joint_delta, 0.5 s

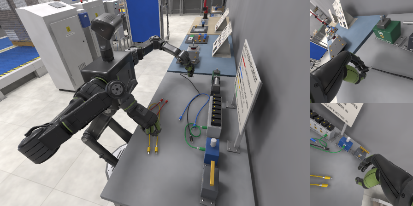R joints 145 87 -116 139 -97 86 -124, 347 -309 246, 0 0 -100, 100 -7 0, 24, tips 16 27 124, 24 66 125, 6 66 125, -10 40 66, -21 39 59. L joints 90 80 -98 114 -128 94 -73, 412 473 90, 0 -1 -100, -31 -95 1, 10, tips 14 -34 124, 24 -58 125, 5 -59 125, -10 -43 56, -22 -42 51. Torso joints 418. Base. Camera 542 -733 749, -28 74 -61, 95 30 -8

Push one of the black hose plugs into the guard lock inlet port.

R500500500500500500500499t500500500i500500500m501501500r500500500l500500500 L487463515336528528540490t503481494i497512496m500507497r500500500l500500500
